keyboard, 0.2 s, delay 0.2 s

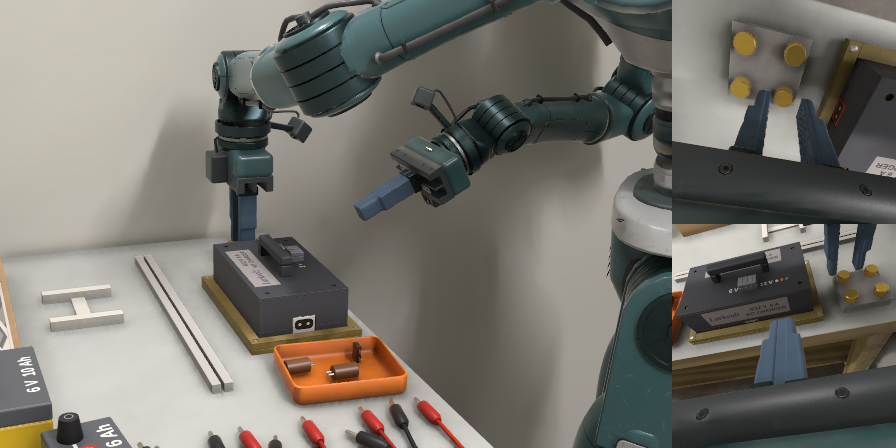R 48 352 1181, -82 46 -33, -38 -1 92, 0. L -110 403 1216, 0 100 1, 37 1 -93, 26. Base. Camera 451, 1 30 95, 100 -3 0

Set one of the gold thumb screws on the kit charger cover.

L> f6
